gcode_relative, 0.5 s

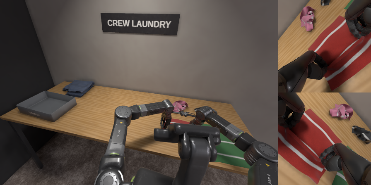R 622 -109 25, -35 -6 -93, 92 16 -36, 0, tips 18 50 121, 29 53 125, 4 54 125, -12 48 122, -27 50 109. L 617 74 25, -35 4 -93, -93 10 36, 0, tips 14 -49 120, 20 -57 126, 4 -54 125, -13 -49 122, -28 -52 110. Base. Camera -109 71 733, 83 26 -50, 31 -95 2

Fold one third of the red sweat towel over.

T1 G91 G1 X8.9 Y0.2 Z-0.1 A1.6 B-8.0 C0.0 S6.5
T1 M100 (thumb) -4.4 -36.9 16.4
T1 M100 (index) 1.9 21.2 7.8
T1 M100 (middle) -0.6 14.2 4.4
T1 M100 (ring) 0.0 9.4 0.0
T1 M100 (little) -0.5 10.0 -0.1
T2 G91 G1 X9.4 Y0.2 Z-0.8 A-1.1 B-8.1 C0.0 S7.7
T2 M100 (thumb) -3.7 35.9 16.2
T2 M100 (index) 1.1 -22.4 8.3
T2 M100 (middle) -0.7 -13.6 4.8
T2 M100 (ring) 0.0 -9.8 -0.1
T2 M100 (little) 0.5 -9.7 0.0
